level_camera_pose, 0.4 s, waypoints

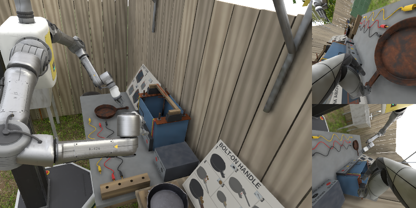R -3 578 715, 58 71 39, -53 -3 85, 15, tips 15 29 134, 16 72 135, 7 47 80, -11 43 71. L -191 851 1342, 47 87 18, -36 0 93, 21, tips 14 -25 134, 16 -76 135, 7 -47 80, -11 -43 71. Base. Camera 918, 5 52 85, 100 -9 0
R499645429558571539447497585015t500500500i500500500m500500500r500500500 L452713586547587518464500593021t500500500i500500500m500500500r500500500 B500500500

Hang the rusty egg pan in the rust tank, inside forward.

Rt500499500m500500499 L455721586547587518464500593020t500500501m501500500r500500499
